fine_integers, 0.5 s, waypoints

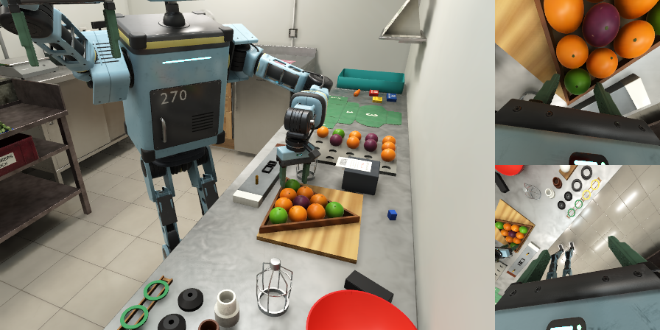R 530 -373 517, 9 0 -100, 0 -100 0, 110. L 464 182 63, 0 0 -100, -29 -96 0, 66. Base. Camera 1134 -448 608, -73 49 -47, 56 83 0
52972,-37260,51719,-31361,-14,-1401,11000,46353,18168,6268,31055,-4658,42,6559,0,0,0

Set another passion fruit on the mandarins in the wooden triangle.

52890,-37231,51748,-31363,-15,-1404,11000,42363,27090,15310,30975,-4640,-239,6558,3,0,0
